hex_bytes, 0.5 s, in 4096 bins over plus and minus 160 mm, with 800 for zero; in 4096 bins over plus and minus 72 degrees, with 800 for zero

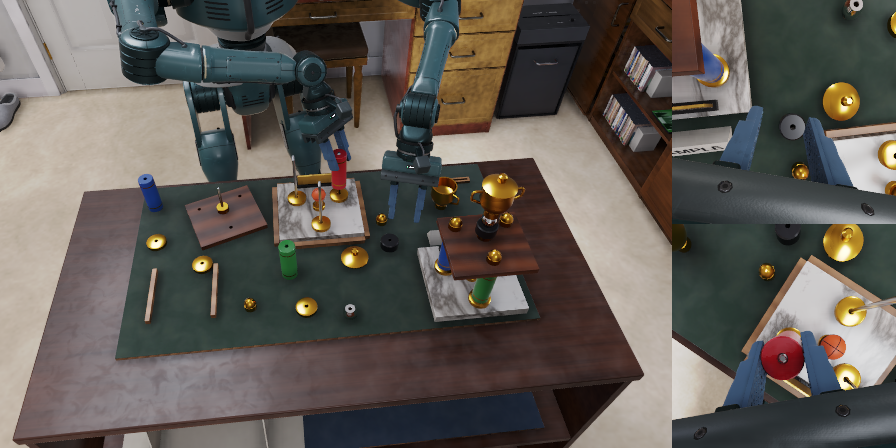R 4 779 860, 29 92 -25, -63 -2 -78, 32. L 134 798 720, -8 91 -41, -98 0 20, 40. Base. Camera 925, 0 76 66, 100 1 0

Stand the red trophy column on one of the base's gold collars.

7A97F98D3800800800C9C800800800800800800A39800800800
